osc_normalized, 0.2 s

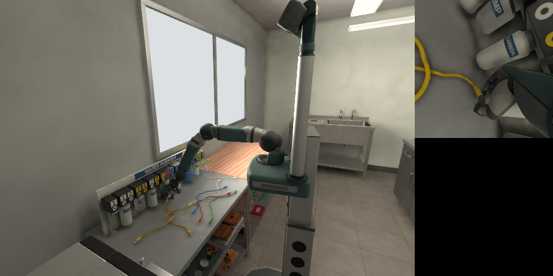R 721 -8 29, 10 -28 -96, 94 35 -1, 7, tips 17 31 106, 18 62 107, 6 43 74. Base. Camera -1 1002 768, 36 -90 -25, -93 -37 -4

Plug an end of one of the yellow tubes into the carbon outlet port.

[0.054, -0.004, -0.080, 0.000, 0.000, 0.000, 0.82, 0.000, 0.000, 0.000, 0.000, 0.000, 0.000, 0.000, 0.000, 0.000, 0.000, 0.000, 0.000]
